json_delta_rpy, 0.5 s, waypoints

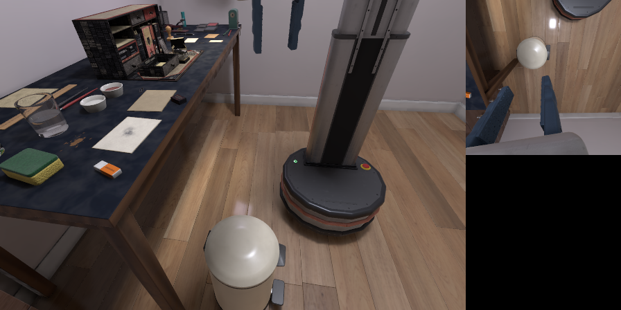R 417 -314 964, -5 1 -100, -29 96 3, 55. Camera 881 -340 1073, -75 -15 -64, -16 99 -4

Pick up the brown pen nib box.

{"arm": {"position": {"x": -102.9, "y": -176.9, "z": -15.6}, "rotation": {"roll": -4.8, "pitch": 12.1, "yaw": 25.1}}}
